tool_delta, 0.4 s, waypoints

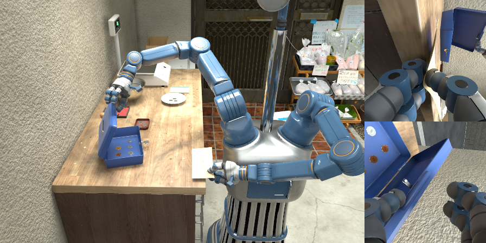R -290 613 1201, -32 62 -72, -25 -79 -56, 50, tips 0 -37 116, 15 36 117, -15 36 117. L 118 849 1021, -93 22 30, -21 -97 6, 0, tips 0 10 115, 15 -7 119, -15 -7 119. Camera 853, -1 51 86, 100 1 0

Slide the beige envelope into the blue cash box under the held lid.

R501500501500499500499t500500500i500501500 L503556509511491501500t500493496i500506497m500506497
